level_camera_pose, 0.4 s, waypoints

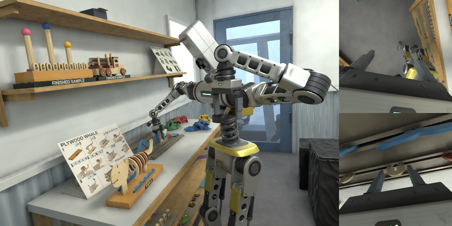R -107 499 1663, 19 98 -9, 41 0 91, 62. L 193 162 797, 0 100 0, -42 0 91, 110. Base. Camera 553, -2 18 98, 100 9 0
R473625666519598491541500591062 L548541449500600500458500591110 B500500500

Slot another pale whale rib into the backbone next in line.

R473629666519598492541499591062
